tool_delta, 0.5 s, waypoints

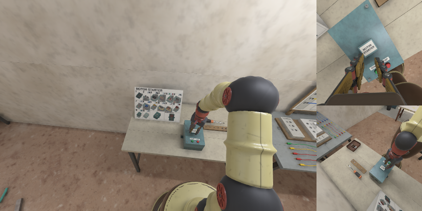R 265 819 477, 0 100 0, 79 0 -61, 29. Base. Camera 972, 0 75 67, 100 0 0

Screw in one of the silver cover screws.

R460502500501500368489 B500500500
